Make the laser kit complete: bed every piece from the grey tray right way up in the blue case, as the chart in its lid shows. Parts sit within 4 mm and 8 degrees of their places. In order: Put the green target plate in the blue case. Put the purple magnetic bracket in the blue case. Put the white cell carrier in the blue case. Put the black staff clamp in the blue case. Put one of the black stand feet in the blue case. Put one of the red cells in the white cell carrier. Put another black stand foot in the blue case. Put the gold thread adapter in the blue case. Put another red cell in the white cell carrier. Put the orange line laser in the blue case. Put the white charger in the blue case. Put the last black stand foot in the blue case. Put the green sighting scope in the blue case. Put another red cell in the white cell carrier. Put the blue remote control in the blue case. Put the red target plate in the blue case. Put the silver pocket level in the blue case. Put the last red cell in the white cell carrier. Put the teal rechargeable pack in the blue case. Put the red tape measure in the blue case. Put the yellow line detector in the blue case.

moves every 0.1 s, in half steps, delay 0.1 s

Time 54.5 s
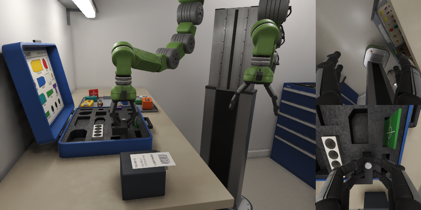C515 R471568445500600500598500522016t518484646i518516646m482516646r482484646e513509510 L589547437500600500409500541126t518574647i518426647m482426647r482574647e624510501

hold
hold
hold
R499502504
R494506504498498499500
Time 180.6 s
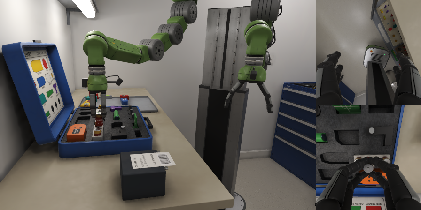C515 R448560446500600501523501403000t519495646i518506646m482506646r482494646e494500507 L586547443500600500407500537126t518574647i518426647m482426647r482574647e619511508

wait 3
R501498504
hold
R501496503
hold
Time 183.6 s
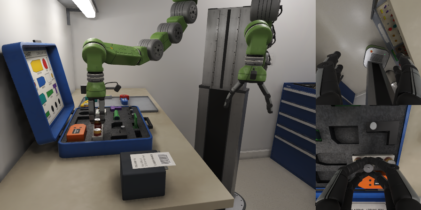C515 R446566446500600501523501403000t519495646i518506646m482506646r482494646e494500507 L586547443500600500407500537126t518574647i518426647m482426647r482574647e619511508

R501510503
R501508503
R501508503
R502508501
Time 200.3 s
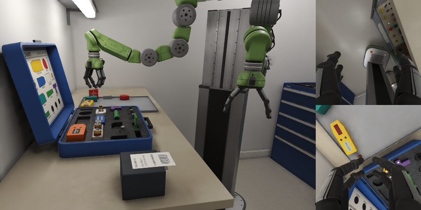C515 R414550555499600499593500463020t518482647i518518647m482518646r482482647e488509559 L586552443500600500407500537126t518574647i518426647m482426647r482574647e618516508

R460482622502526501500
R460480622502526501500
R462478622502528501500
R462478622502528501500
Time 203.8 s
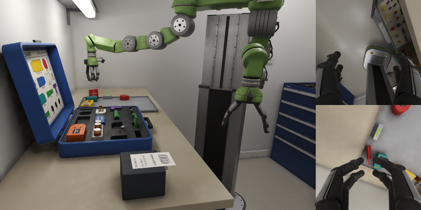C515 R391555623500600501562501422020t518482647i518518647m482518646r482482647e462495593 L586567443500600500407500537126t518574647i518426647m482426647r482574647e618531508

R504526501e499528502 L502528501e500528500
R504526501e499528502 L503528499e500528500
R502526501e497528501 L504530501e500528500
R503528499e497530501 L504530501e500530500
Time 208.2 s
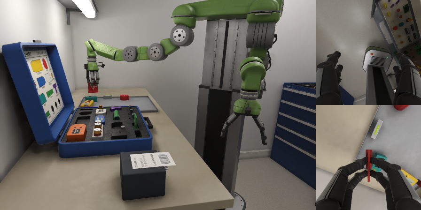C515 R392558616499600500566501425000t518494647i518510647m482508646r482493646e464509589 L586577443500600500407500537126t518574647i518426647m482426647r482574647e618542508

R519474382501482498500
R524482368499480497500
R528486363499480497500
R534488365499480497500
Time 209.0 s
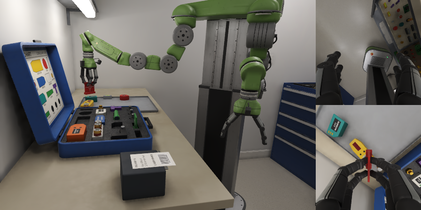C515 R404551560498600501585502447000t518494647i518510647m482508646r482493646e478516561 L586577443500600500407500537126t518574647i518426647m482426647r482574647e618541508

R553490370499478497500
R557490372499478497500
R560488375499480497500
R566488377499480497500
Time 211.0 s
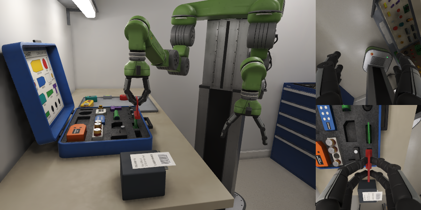C515 R486549445500600500598500521000t518494647i518510647m482508646r482493646e514513512 L586577443500600500407500537126t518574647i518426647m482426647r482574647e618541508

R506554496
R499542502
R501526504
R501512504
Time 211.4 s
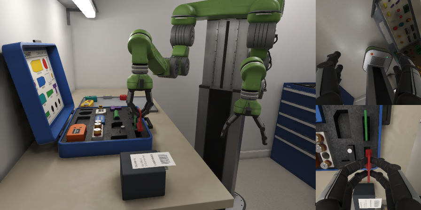C515 R486558445500600500598500521000t518494647i518510647m482508646r482493646e515521512 L586577443500600500407500537126t518574647i518426647m482426647r482574647e618541508

hold
hold
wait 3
R497498503
hold
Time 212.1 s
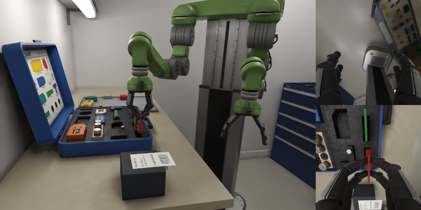C515 R486559445500600500598500521000t518494647i518510647m482508646r482493646e515522512 L586577443500600500407500537126t518574647i518426647m482426647r482574647e618541508

R499500504
hold
hold
R497502503500494500500t499512494i501482491m501485493r501515493
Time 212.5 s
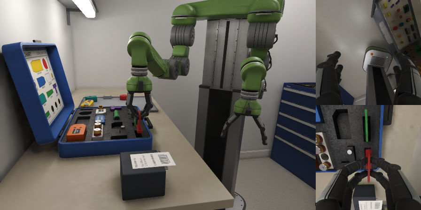C515 R486559445500600500598500521000t518494647i518510647m482508646r482493646e514522512 L586577443500600500407500537126t518574647i518426647m482426647r482574647e618541508

R494506504500492500500i501482491m501485493r501515493
R496508505500494500500i501482491m501485493r501515493
R499508504i501482492m501485493r501515493e501500503
R501506503i501482492m501485493r501515493e501496503
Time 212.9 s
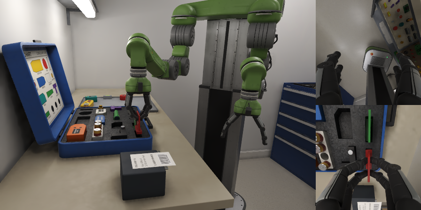C515 R485561445500600500597500526000t518494647i518509647m482508646r482493646e514522513 L586577443500600500407500537126t518574647i518426647m482426647r482574647e618541508

R501504503i501482492m501485493r501515493e501496503
Ri501482491m501485493r501514493
Ri501482491m501485493r501514493
Ri501482491m501485493r501514493
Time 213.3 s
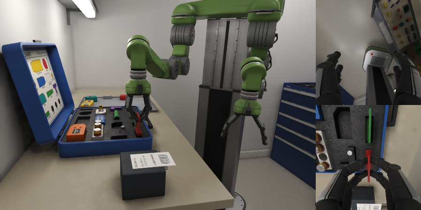C515 R485562445500600500597500526000t518494647i518509647m482508646r482493646e514522513 L586577443500600500407500537126t518574647i518426647m482426647r482574647e618541508

Ri501482492m501485493r501515493
Ri501482492m501485493r501514493
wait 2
R502500501
R500502500500502500500
R499504502
R501508503
R501510503
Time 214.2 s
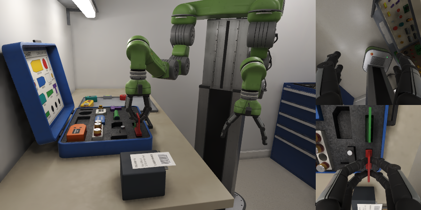C515 R485563445500600500597500525000t518494647i518509647m482508646r482493646e514523513 L586577443500600500407500537126t518574647i518426647m482426647r482574647e618541508

R501510503
R501508503
R501508503
R501510503
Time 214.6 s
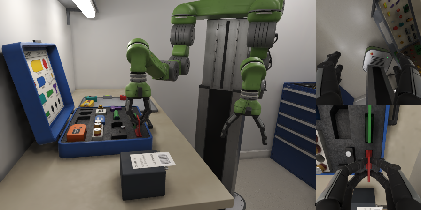C515 R485565445500600500597500525000t518494647i518509647m482508646r482493646e515524513 L586577443500600500407500537126t518574647i518426647m482426647r482574647e618541508

R501510503
R499508502
R499508502
R499510502
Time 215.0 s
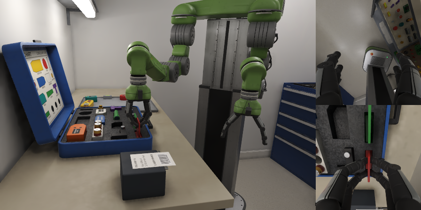C515 R485568445500600500597500525000t518494647i518509647m482508646r482493646e515526513 L586577443500600500407500537126t518574647i518426647m482426647r482574647e618541508

R501510503
hold
hold
hold
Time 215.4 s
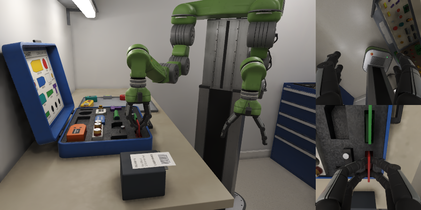C515 R485569445500600500597500525000t518494647i518509647m482508646r482493646e515527514 L586577443500600500407500537126t518574647i518426647m482426647r482574647e618541508

R501502503t500506497i501491496m501492497r501507497
Rt500501500i500499500m500499500r500501500
Rt500499500i500501500m500501500r500499500
R499498502t500498500i500502500m500502500r500499500
R499498502i500502500m500502500r500498500
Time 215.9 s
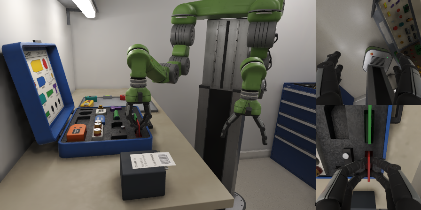C515 R485569445500600500597500525003t518492647i518511647m482510646r482491647e515527514 L586577443500600500407500537126t518574647i518426647m482426647r482574647e618541508

R501494503t500497500i500503500m500503500r500497500
R501484503t500491500i500508500m500508500r500492500
R501474503t500488500i500510500m500511500r500489500
R494458506499502502500i500507500m500508500
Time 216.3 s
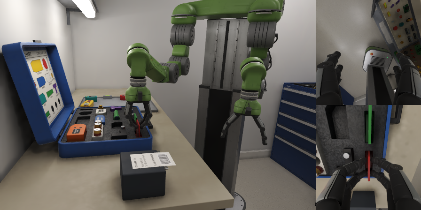C515 R485567445500600500597500525014t518486647i518516647m482515646r482486646e515525513 L586577443500600500407500537126t518574647i518426647m482426647r482574647e618541508

R482448515500504500500
R463450531500510500500
R443458547500518500500
R421476565500524500500
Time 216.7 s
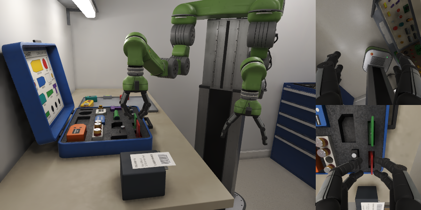C515 R479557450499600499598501519026t518479647i518521647m482521646r482479647e511519516 L586577443500600500407500537126t518574647i518426647m482426647r482574647e618541508

R405494581500528500500
R402502590502528501500
R406504596502528501500
R411508600502530501500
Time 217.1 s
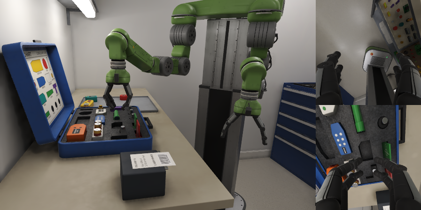C515 R458556467500600499600500498026t518479647i518521647m482521646r482479647e504519525 L586577443500600500407500537126t518574647i518426647m482426647r482574647e618541508

R414508603500530500500
R421508608500530500500
R427508610502528501500
R430508613502528501500
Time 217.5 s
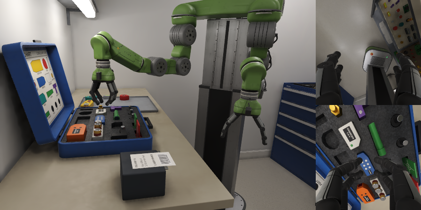C515 R440558490500600499597500476026t518479647i518521647m482521646r482479647e497521535 L586577443500600500407500537126t518574647i518426647m482426647r482574647e618541508

R433508616502530501500
R438508618502528501500
R444506620501528503500
R451508625501528503500
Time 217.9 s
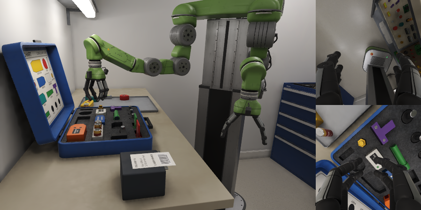C515 R425560516500600499589499455026t518479647i518521647m482521646r482479647e492523546 L586577443500600500407500537126t518574647i518426647m482426647r482574647e618541508

R456508627502528501500
R461508626502528501500
R465510628502528501500 L502500501
R470510630502528501500
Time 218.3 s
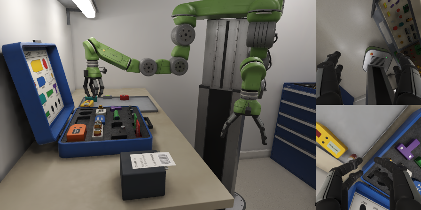C515 R415562544500600499578500437026t518479647i518521647m482521646r482479647e487524556 L586577443500600500407500537126t518574647i518426647m482426647r482574647e618541508

R476508632501528503500
R482508632501528503500
R489510632502528501500
R494510634502528501500
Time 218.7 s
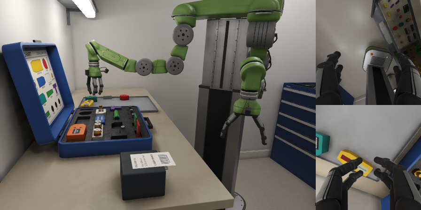C515 R409565573500600499562500422026t518479647i518521647m482521646r482479647e483524568 L586577443500600500407500537126t518574647i518426647m482426647r482574647e618541508

R501510634502528501500
R506510632502528501500
R510510631502528501500
R516516627502528501500
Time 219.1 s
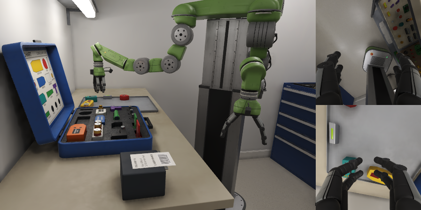C515 R409568603500600500544499410026t518479647i518521647m482521646r482479647e480524582 L586577443500600500407500537126t518574647i518426647m482426647r482574647e618541508

R517522617501526503500
R518526592501520503500
R515530565504514501500
R509526535504508501500
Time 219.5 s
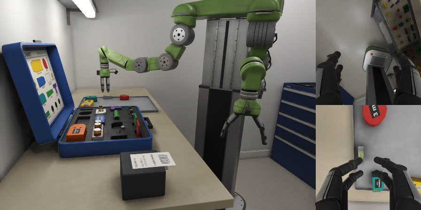C515 R413573626500600499528499404026t518479647i518521647m482521646r482479647e480525592 L586577443500600500407500537126t518574647i518426647m482426647r482574647e618541508

R504518512
R504510501
hold
hold
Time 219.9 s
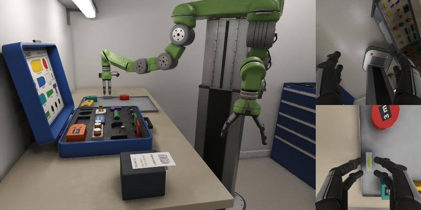C515 R413577629500600501525501403026t518479647i518521647m482521646r482479647e480526592 L586577443500600500407500537126t518574647i518426647m482426647r482574647e618541508

hold
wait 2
R503498497
hold
hold
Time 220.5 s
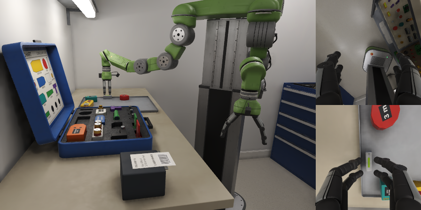C515 R413577629500600501525501403026t518479647i518521647m482521646r482479647e481526592 L586577443500600500407500537126t518574647i518426647m482426647r482574647e618541508

hold
R504502499
R504508499
R504518499
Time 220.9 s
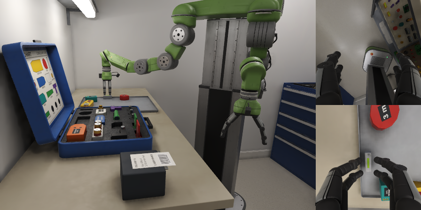C515 R414578629500600501525501403026t518479647i518521647m482521646r482479647e481527592 L586577443500600500407500537126t518574647i518426647m482426647r482574647e618541508

R505524498
R504522499
R503514499
R502508501
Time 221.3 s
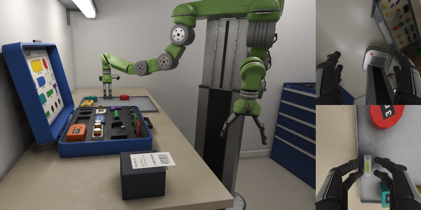C515 R414583629500600501525501403026t518479647i518521647m482521646r482479647e481529591 L586577443500600500407500537126t518574647i518426647m482426647r482574647e618541508

hold
hold
R503498499t501499500
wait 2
Rt500504500i500496500m500498500r500503500
Rt500506500i500494500m500495500r500505500
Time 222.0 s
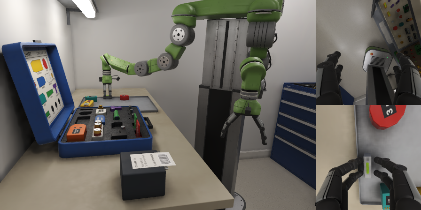C515 R414583629500600501525501403027t519478647i518521647m482521646r482479647e482529591 L586577443500600500407500537126t518574647i518426647m482426647r482574647e618541508

Ri500494500
Rt500506500i500494500m500495500r500505500
Rt500506500i500494499m500495500r500505500
Rt500501500i500499499m500495500r500505500
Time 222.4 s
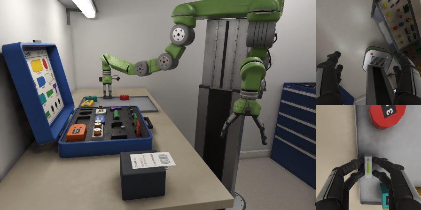C515 R414583629500600501525501403015t519485647i518516648m482516647r482484647e482529591 L586577443500600500407500537126t518574647i518426647m482426647r482574647e618541508

Rt500504498i500493497m500496498r500504498
Rt500510495i500484493m500487494r500513494
Rt500516492i500476489m500480490r500521490
Rt500517492i500474488m500478489r500523489
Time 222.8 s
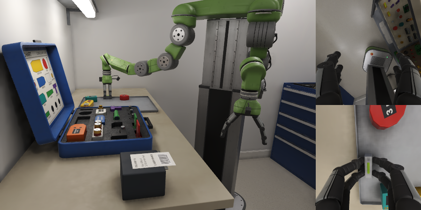C515 R414584629500600501525501403013t519486647i518515647m482515646r482485646e482529591 L586577443500600500407500537126t518574647i518426647m482426647r482574647e618541508

R502496501m500478490
R502486501
R503474499
R504458489i500475489
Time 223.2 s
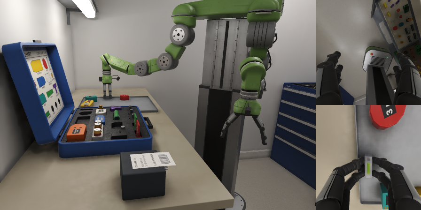C515 R414582629500600501525501403012t519486646i518514647m482514646r482486646e481528591 L586577443500600500407500537126t518574647i518426647m482426647r482574647e618541508

R502444475
R501438451498502499500
R501440426
R501452398
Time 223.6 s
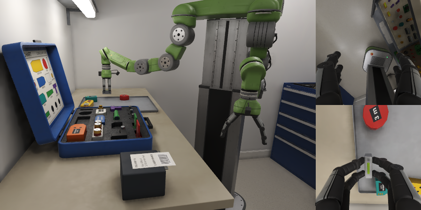C515 R414570621499600500525501403012t519486646i518514647m482514646r482486646e482526587 L586577443500600500407500537126t518574647i518426647m482426647r482574647e618541508

R499468379
R500480370
R501484368499502497500
R499486368
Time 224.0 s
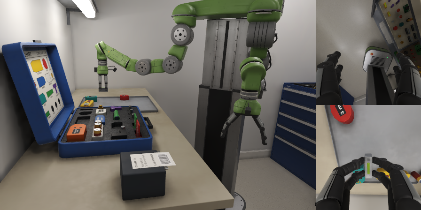C515 R413564595499600501524501403012t519486646i518514647m482514646r482486646e485526574 L586577443500600500407500537126t518574647i518426647m482426647r482574647e618541508

R499486368
R501486368
R500486370500502500500
R500488370
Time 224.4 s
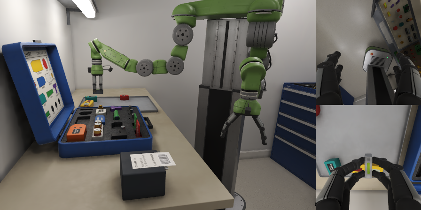C515 R413561566500600501523501403012t519486646i518514647m482514646r482486646e485525562 L586577443500600500407500537126t518574647i518426647m482426647r482574647e618541508

R500488370
R502488371
R502492375497502501500
R502504394
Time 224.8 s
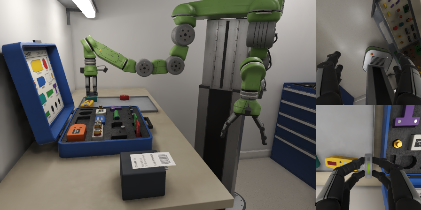C515 R412559537500600502522502403012t519486646i518514647m482514646r482486646e482524549 L586577443500600500407500537126t518574647i518426647m482426647r482574647e618541508

R501518415
R501530445
R502534471
R503530491
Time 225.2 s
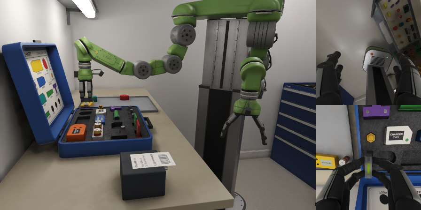C515 R412564520500600501522501402012t519486646i518514647m482514646r482486646e481529543 L586577443500600500407500537126t518574647i518426647m482426647r482574647e618541508

R503520499
R504510501
hold
Re509458503
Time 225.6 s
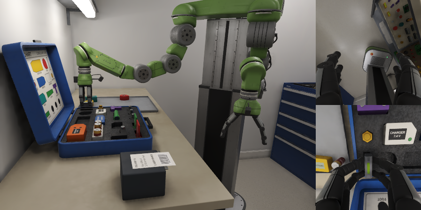C515 R412568520500600501522501402012t519486646i518514647m482514646r482486646e481531543 L586577443500600500407500537126t518574647i518426647m482426647r482574647e618541508

Re509456505
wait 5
R503498503
Re509456503
Re509456505
